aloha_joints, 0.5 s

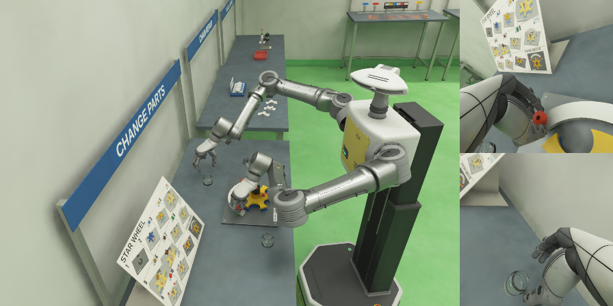R joints 85 61 -99 99 59 -39 62, 753 -232 106, 0 0 -100, 97 25 0, 59, tips 12 13 134, 25 89 135, 7 88 136, -11 43 71. L joints 77 31 -86 112 49 -104 135, 612 32 61, 2 -1 -100, -79 -61 -1, 18, tips 16 -32 134, 26 -68 135, 7 -65 135, -11 -46 61. Torso joints 733. Base. Camera 696 1084 1070, -4 -83 -56, -100 8 -5
[1.336, 0.542, -1.504, 1.954, 0.850, -1.821, 2.354, 0.18, 0.016, -0.032, 0.134, 0.026, -0.068, 0.135, 0.007, -0.065, 0.135, -0.011, -0.046, 0.061, 1.485, 1.061, -1.733, 1.727, 1.024, -0.683, 1.076, 0.57, 0.012, 0.013, 0.134, 0.025, 0.089, 0.135, 0.007, 0.088, 0.136, -0.011, 0.043, 0.071, 0.733, 0.000, 0.000, 0.000]

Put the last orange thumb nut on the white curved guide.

[1.350, 0.538, -1.515, 1.944, 0.861, -1.810, 2.359, 0.03, 0.015, -0.050, 0.129, 0.024, -0.058, 0.133, 0.007, -0.055, 0.130, -0.011, -0.045, 0.061, 1.485, 1.061, -1.733, 1.727, 1.025, -0.682, 1.075, 0.57, 0.012, 0.013, 0.134, 0.025, 0.089, 0.135, 0.007, 0.088, 0.136, -0.011, 0.044, 0.071, 0.732, 0.000, 0.000, 0.000]
